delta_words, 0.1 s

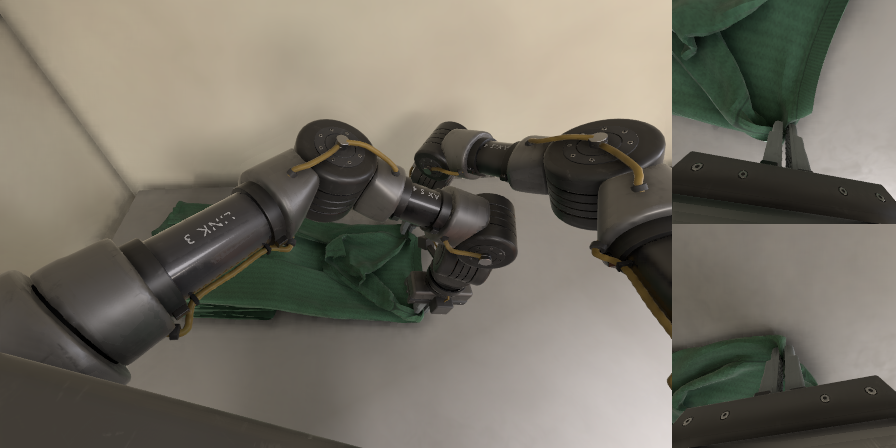R 187 605 488, -8 99 10, 100 8 0, 5. L 186 604 270, -8 100 5, 100 8 0, 6. Base. Head 12 50. Camera 634, 0 77 64, 100 0 0

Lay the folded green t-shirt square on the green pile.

R left 11 up 33 tipaway 1 tipleft 1 close 5 L left 10 up 32 near 1 tipaway 1 tipleft 1 close 4 B500500500
